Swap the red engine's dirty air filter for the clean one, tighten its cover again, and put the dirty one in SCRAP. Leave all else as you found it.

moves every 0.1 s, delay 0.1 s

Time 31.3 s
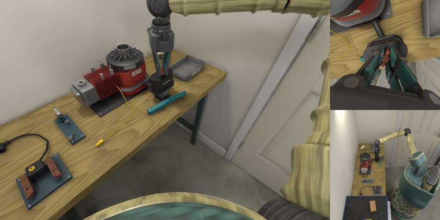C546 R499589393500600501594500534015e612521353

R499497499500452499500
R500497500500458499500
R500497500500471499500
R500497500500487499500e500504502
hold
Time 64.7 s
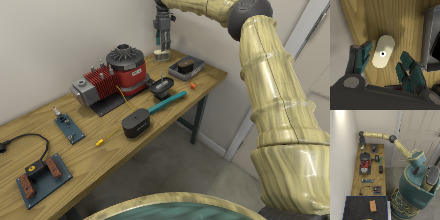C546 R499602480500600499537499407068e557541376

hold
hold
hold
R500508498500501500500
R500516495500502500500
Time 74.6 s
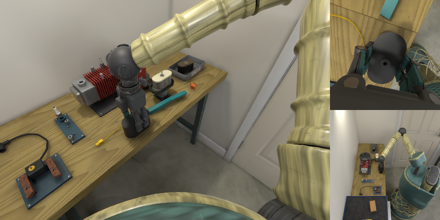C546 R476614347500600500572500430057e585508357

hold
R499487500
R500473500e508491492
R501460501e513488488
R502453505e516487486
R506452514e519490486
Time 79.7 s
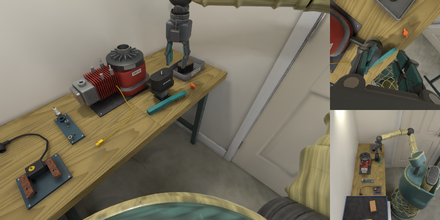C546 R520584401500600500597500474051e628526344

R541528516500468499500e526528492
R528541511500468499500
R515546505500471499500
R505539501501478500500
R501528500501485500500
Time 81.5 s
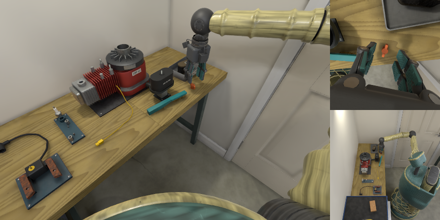C546 R536608407500600500592500538051e637539343

R499511500500501500500
R500518500500502500500
R500519500500502500500
R499518499
R499515499
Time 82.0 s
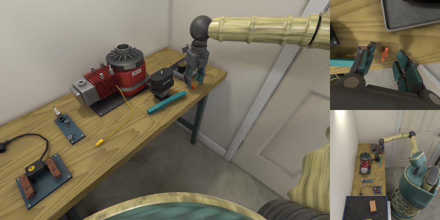C546 R536615408500600500593500536051e637542344

R500511499
hold
hold
R499499500500500500460
hold
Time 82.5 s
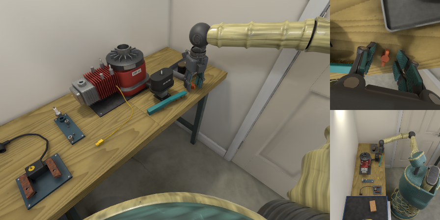C546 R536620407500600500593500536051e637543345

hold
hold
hold
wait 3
R500487500
R499472500e501494497
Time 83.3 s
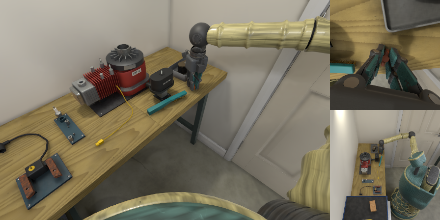C546 R536619407500600500593500536015e637542344

R497459498e500489496
R493454497e496484497
R484452494e490480501
R475456491500501499500e484478505
R466465487e479478508
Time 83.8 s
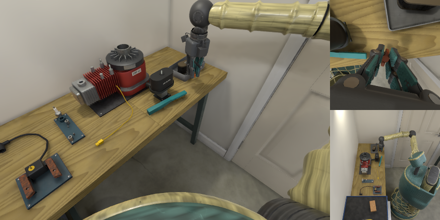C546 R533599406500600500593500536015e635536343

R460472484e475479510
R457476482e472479511
R456479482e470479511
R455483483e469481511
R458487484e470484511
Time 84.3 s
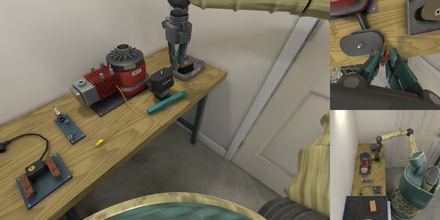C546 R512583398501600501594499535015e621524349

R471500489
R486512494
R496512498
R500505500
hold
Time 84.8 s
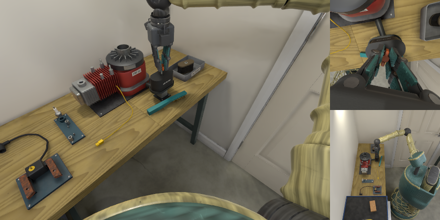C546 R499584393501600500594499535015e611520353

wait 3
R500500500
hold
R501500500
hold
hold
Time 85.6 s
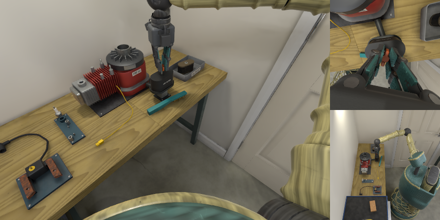C546 R500584393501600500594499535015e612521353

R499503500
R499507499
R499508499
R499507500
R500508500
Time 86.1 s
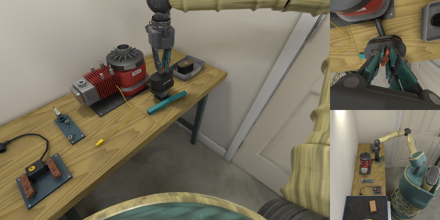C546 R499587393500600501594499535015e612521353

R500507499
R500504499
hold
hold
R500504499500515500500e501500499
R500504499500530500500e499496498
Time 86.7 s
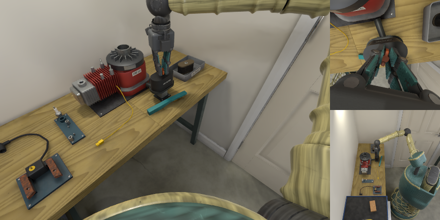C546 R499588393500600500594500535015e612522354

R500504499500542500500e498491496
R500504499500550500500e497487495
R500504499500553500500e497486494
R500504499500553500500e496485493
R500504499500553500500e495485493
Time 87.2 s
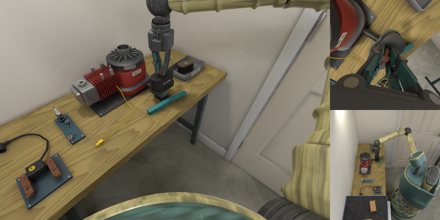C546 R499588393500600500591500460015e610516351

R500504499500553500500e495484493
R500504499500553500500e494483492
R500504499500553500500e493482492
R500504499500554500500e492482491
R500504500500555500500e490480490
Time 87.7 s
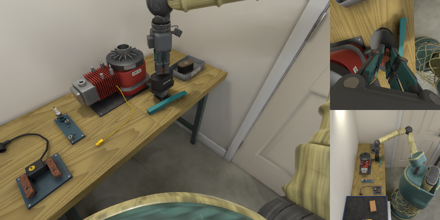C546 R499588393500600500508500400015e606505346

R500504500500556500500e489479489
R500504500500556500500e487478489
R500504500500556500500e486477488
R500504500500557500500e484476487
R500504500500556500500e481476487
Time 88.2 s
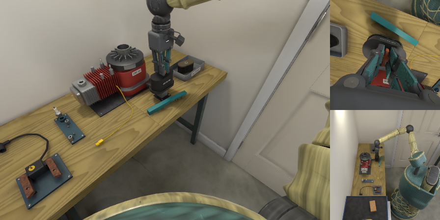C546 R499588393500600500425500434015e601495341

R500504500500556500500e479475486
R500504500500556500500e477474484
R500504500500556499500e474474483
R500504500500556499500e471474482
R500504500500556500500e468474481
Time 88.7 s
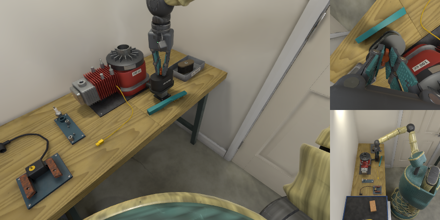C546 R499588393500600500409500541015e587479331

R501504500500557500500e464474480
R501505500500557499500e462475479
R501505500500556499500e459478479
R501505499500556499500e456479478
R502505499500556499500e454481478
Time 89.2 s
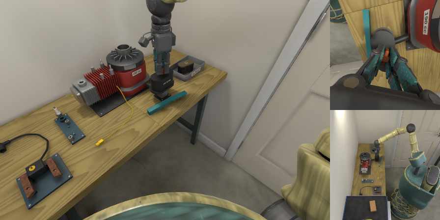C546 R499588393500600500479500598015e572468321

R502505499500556499500e452484478
R502505499500549499500e456488481
R502505499500539499500e464492486
R502505499500531499500e470495489
R502505499500529499500e464496487
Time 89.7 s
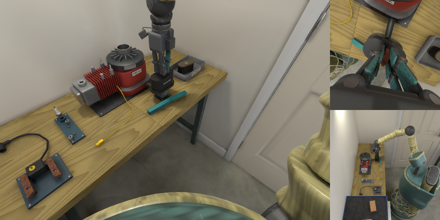C546 R499588393500600501569500573015e548460310

R502506499499528499500e444496480
R502506499499528499500e425500474
R502506499500526498500e425505475
R502506499500516498500e451506485
Re477504495
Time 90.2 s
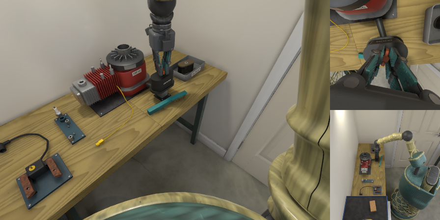C546 R499588394499600500595501533015e520460299

R502506499
hold
R501506499500500498536
hold
hold
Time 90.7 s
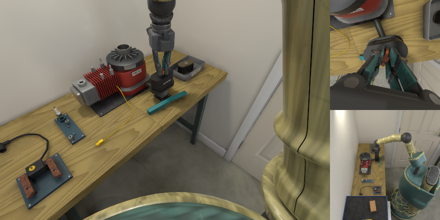C546 R499588393499600500595501531019e518460299

hold
R500498499500497500500
R500499500500485500500e501500500
R500500500500470500500
R500500500500457500500
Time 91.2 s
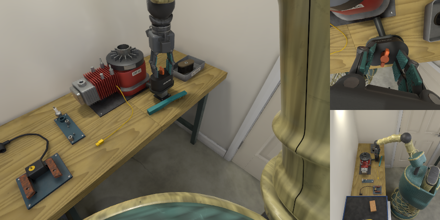C546 R499589393500600500592500540051e518460299

R501499500499449501500
R500500500499446501500
R499500500500445500500e550501519
R499499500500445500500
R500499500500445501500e550507521
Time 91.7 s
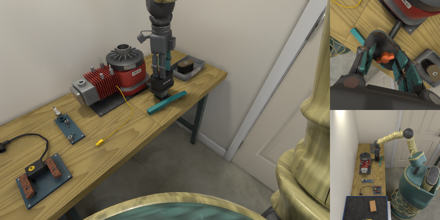C546 R499589393501600500523500597051e539459307

R500500500500446501500e549510522
R499500499499445500500
R500499499499445500500e545517523
R500499500500446500500e545520523
R500500500500446500500
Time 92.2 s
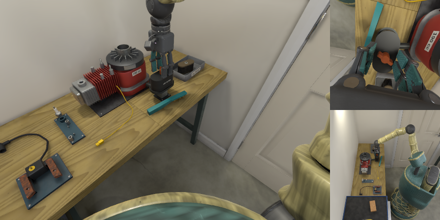C546 R499589393500600500428500569051e565465318

R499500500500445500500e539523522
R499500500500445500500
R500499500499445500500e535527521
R500500500499446500500
R500500500500446500500e529527519
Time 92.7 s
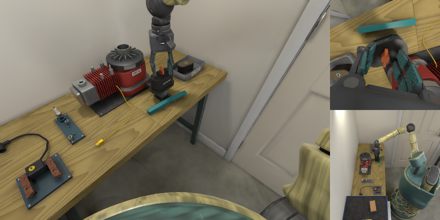C546 R499589393501600500404501473051e585478330

R499499499500445500500
R499500499499445500500
R499500500499446500500e521527516
R500500500500445500500
R501500500500445500500e517525514
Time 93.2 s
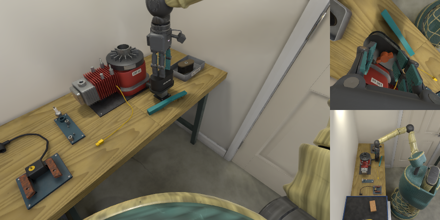C546 R499588393501600500483500401051e601495340

R499499499500445500500
R499500500499445500500e513523512
R500500500499445500500
R500500500500445500500e511522510
R499500499500445500500
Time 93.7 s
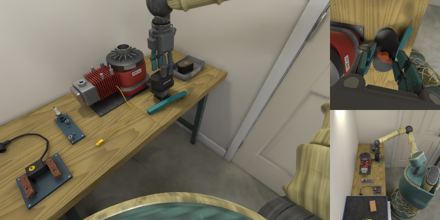C546 R500589393501600500576500435051e607507347

R499500500500446500500
R500500500500449500500e507518508
R500500500500455500500
R500500500500464500500
R499499499500480500500
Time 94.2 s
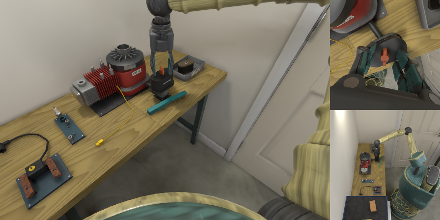C546 R500589393500600500599499515051e610514350

hold
hold
R500500500500500500500
hold
R500500500500500500460
R500500500500500500460
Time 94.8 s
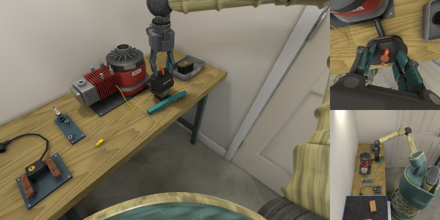C546 R499588393500600501594500533051e610515350

R499500500500500500461
hold
hold
hold
R500499500500503500500
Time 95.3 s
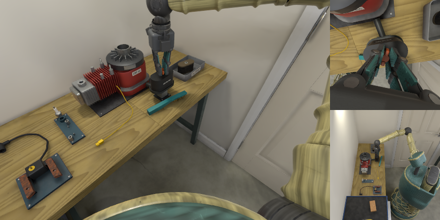C546 R499589393500600500594500533015e610515351

R500500500500514500500e500499499
R500500500500527500500
R500500500500540500500
R500500500500549500500e495484493
R500500500500553500500
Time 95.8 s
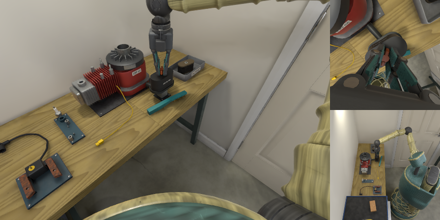C546 R499588393500600500599500487015e609512349

R500500500500553500500e493483492
R500500500500553500500
R500500500500553500500e492481490
R500500500500553500500
R500500500500553500500e489479489
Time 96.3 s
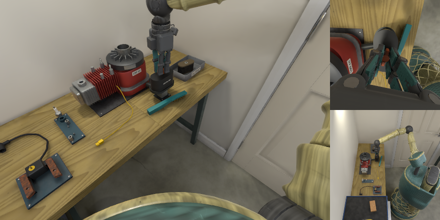C546 R499588393500600500534500406015e603500343

R500500500500553500500
R501500500500553500500e486477487
R500500499500553500500
R500501499500553500500e482476486
R500501499500553499500
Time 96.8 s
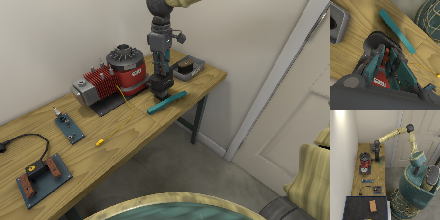C546 R499589393500600500448500415015e597490338

R500501499500552499500e477476484
R500501499500553499500
R500501499500553499500e471475481
R500501499500553499500
R500501499500553499500e465476480
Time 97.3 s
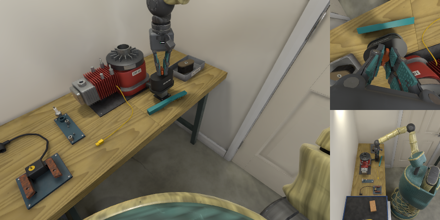C546 R499588393500600500400500507015e581474327

R500502499500552499500
R500502499500553499500
R500502499500553499500e458480479
R500502499500552499500
R500502499500553499500e454486480
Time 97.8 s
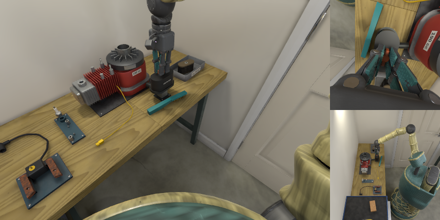C546 R499588393499600500443499582015e565465318

R500502499500553499500
R500502499500553499500
R501503499500553499500e450494481
R501503499499552499500
R501503499499552499500e449500483
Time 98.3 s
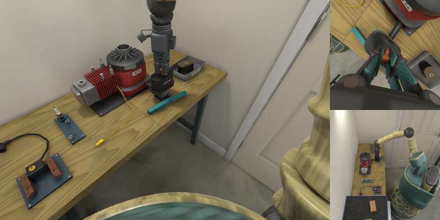C546 R499588393499600501537500593015e541459307

R501503500499553498500
R502503500499552498500e450506485
R502503500499543499500
R502503500499533499500e453511487
R502503500500520498500e458511489
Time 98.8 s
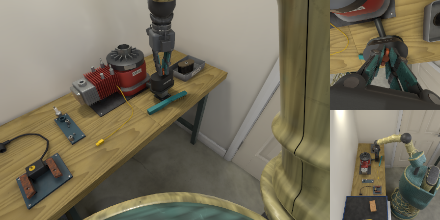C546 R499588393499600501596501529015e517460298

R502503500500508498500
hold
hold
R501503500500499499536
R502503500
hold
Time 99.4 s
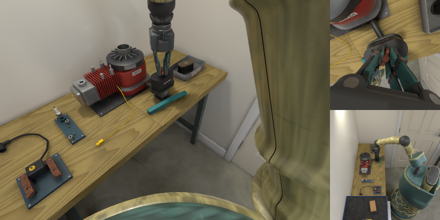C546 R499588393499600501599501517015e508462295

hold
hold
hold
R500503499
hold
R499500499500495499500
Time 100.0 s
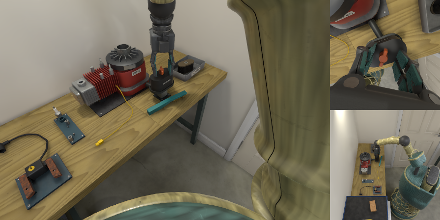C546 R500589393500600501599500517051e507462295

R499500500499482500500
R499500500499468500500
R500499500500456500500
R500499499500449500500e547492515
R500499500499446501500
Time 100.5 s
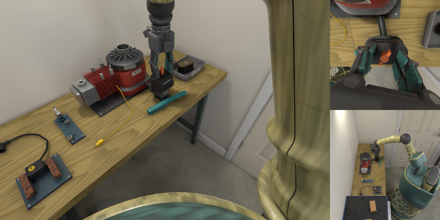C546 R499589393501600500582499558051e517460298

R500500501499446501500
R499500500500446501500e550501519
R499499499500445500500
R500499499500445500500e550507521
R500500500499445500500
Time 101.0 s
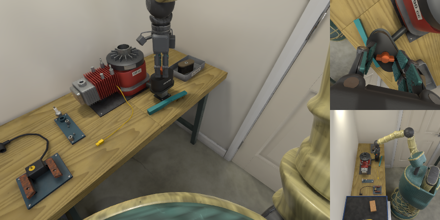C546 R499589393501600501483500599051e549460310

R501500500499446500500
R500500500500446500500e546516523
R499500500500446501500
R500500500499445501500
R500500500499445500500e539523523
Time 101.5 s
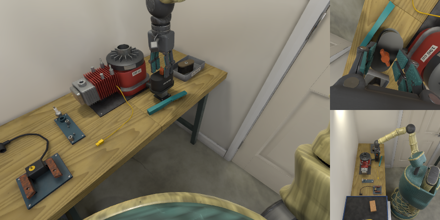C546 R499589393500600501411500546051e569467320

R499499499500446500500
R499500500500446500500e534526521
R499500500500445500500
R500500500500445500500e529528520
R500500499500445500500
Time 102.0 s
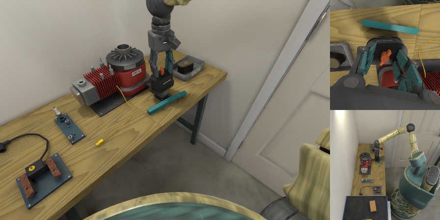C546 R499589393500600501421501439051e591483333

R500500499499446500500e523527518
R499500500499445500500
R499500500500445500500e518526515
R500500499500445500500
R500500500500446500500e515525513
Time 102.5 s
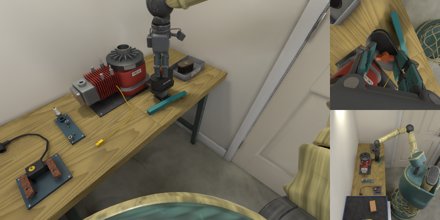C546 R499589393500600500502500400051e600494340

R499500500500446500500
R499500500500445500500
R500500499499445500500e510522511
R500500500500445500500
R500500501500448500500e508520509
